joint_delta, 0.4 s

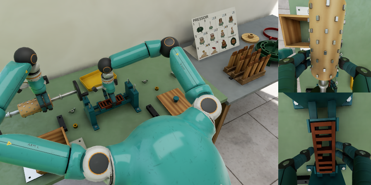R joints 140 40 -97 92 112 -77 77, 495 17 74, 0 -1 -100, 100 -1 0, 48, tips 0 -33 146, 12 32 147, -12 32 147. L joints 155 91 -98 102 -63 103 42, 468 311 240, 0 0 -100, 100 -2 0, 46, tips 0 32 145, 12 -31 146, -12 -31 146. Torso joints 329. Base. Camera -280 277 921, 62 -35 -70, -49 -87 -1

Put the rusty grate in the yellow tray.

R502502501501501498500482t500527492i500479494m500479495 L503499502498501504501485t500477493i500519495m500519495 B500500500
